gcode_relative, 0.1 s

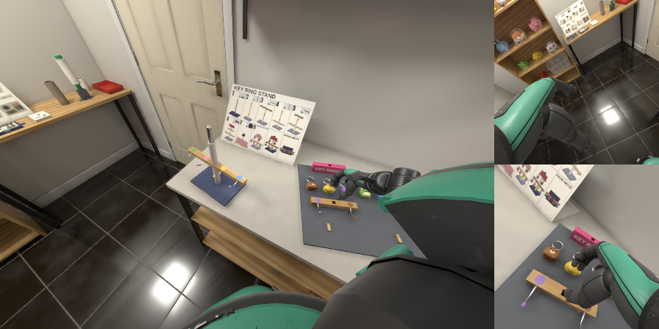R 277 -499 883, 11 15 -98, 86 -50 2, 43, tips 15 18 124, 23 75 125, 7 76 125, -10 40 66, -21 39 60. L 252 463 1277, 11 -17 -98, -82 -57 1, 96, tips 15 12 123, 21 -106 124, 4 -106 125, -13 -107 122, -28 -104 102. Base. Head -25 43. Camera 98 -35 1379, 63 -31 -71, -42 -91 2

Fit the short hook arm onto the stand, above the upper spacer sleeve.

T1 G91 G1 X-6.8 Y-1.5 Z-1.7 A-0.4 B0.6 C-1.4 S42.7
